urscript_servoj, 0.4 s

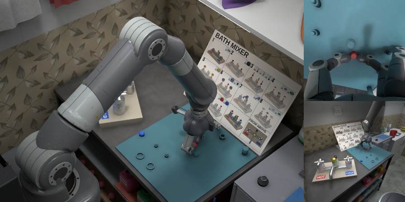R joints -2 54 -3 96 -5 36 -26, 630 3 19, 0 0 -100, 97 24 0, 14, tips 0 -22 158, 30 118 163, 0 16 160, -30 120 160. Torso joints 879. Base. Camera -219 -719 1343, 47 53 -71, 75 -66 0
servoj([-0.0377, 0.9350, -0.0438, 1.6680, -0.0889, 0.6299, -0.4532])
rq_move(231)
set_thumb([0.000, -0.022, 0.158])
set_index([0.030, 0.118, 0.163])
set_middle([0.000, 0.016, 0.160])
set_ring([-0.030, 0.120, 0.160])
set_torso([0.879])
set_base([0.000, 0.000, 0.0000])

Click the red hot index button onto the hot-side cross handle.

servoj([-0.1073, 0.8692, -0.0532, 1.6891, -0.0988, 0.6820, -0.4080])
rq_move(255)
set_thumb([0.000, -0.016, 0.156])
set_index([0.030, 0.111, 0.168])
set_middle([0.000, 0.008, 0.156])
set_ring([-0.030, 0.108, 0.169])
set_base([0.000, 0.000, -0.0005])
